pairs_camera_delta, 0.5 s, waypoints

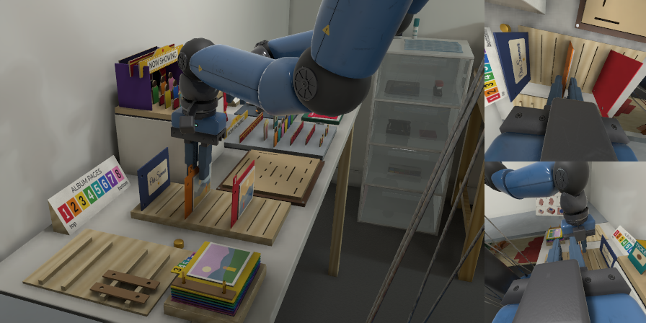R -11 -136 984, -31 53 -79, -95 -16 27, 18. L -88 18 952, -6 90 43, 94 19 -28, 16. Base. Camera 509, 0 -91 -42

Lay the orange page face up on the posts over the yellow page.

R: position x=+0 y=+0 z=+0 rotation rx=+0.0 ry=+0.0 rz=-0.1 | L: position x=+0 y=+0 z=+0 grip=-16 | base forward=+0 left=+0 turn_left=+0.0
